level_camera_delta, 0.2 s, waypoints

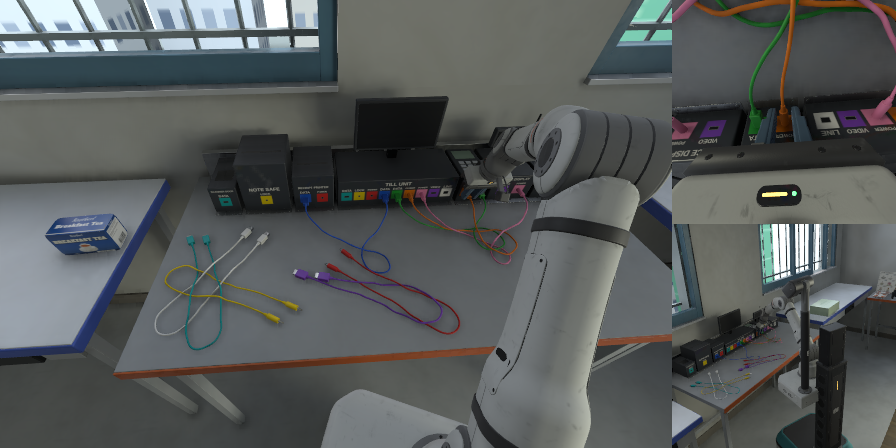R 400 554 661, -3 93 36, -100 0 -7, 21. Base. Head 17 46. Camera 603, 0 72 70, 100 0 0

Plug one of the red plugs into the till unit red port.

R500492498 B500500500
